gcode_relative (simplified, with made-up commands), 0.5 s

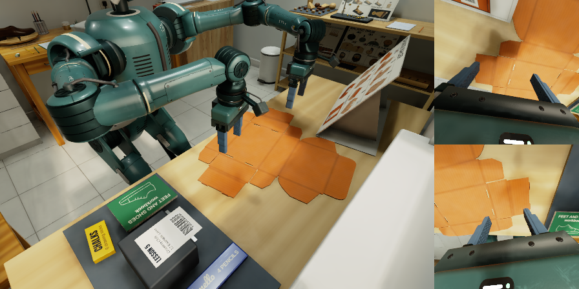R 472 -149 931, 0 3 -100, -5 -100 -3, 70. L 571 157 927, 0 -8 -100, -9 -99 8, 110. Base. Camera 678 -609 1339, -36 67 -64, 89 46 -1

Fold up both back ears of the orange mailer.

T1 G91 G1 X77.2 Y1.7 Z-60.9 A2.2 B0.0 C-3.2 S55.0
